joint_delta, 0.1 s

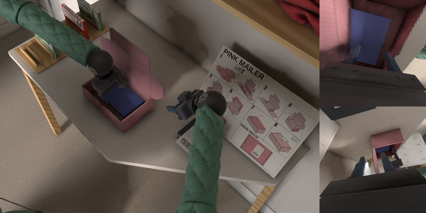R joints 113 49 -113 91 -34 62 -68, 842 -204 174, -5 71 -71, -100 -7 0, 45. L joints 107 33 -104 110 94 -79 -11, 734 39 80, 13 1 -99, -99 -7 -13, 69. Torso joints 444. Base. Camera 347 -704 1185, 36 43 -82, 76 -65 0

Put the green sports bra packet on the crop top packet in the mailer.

L519532518493562477457500 B500500500
